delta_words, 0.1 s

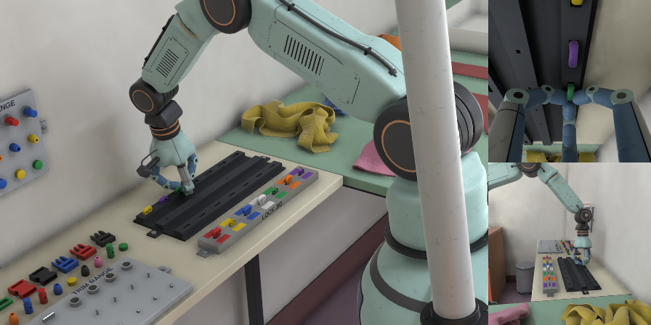R -190 837 1510, 11 98 17, -43 -11 90, 4, tips 0 -11 133, 10 7 133, -6 3 132. Base. Camera 855, -3 46 89, 100 7 0

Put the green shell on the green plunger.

R right 0 close 3t500502499i498498499m500501500 B500500500
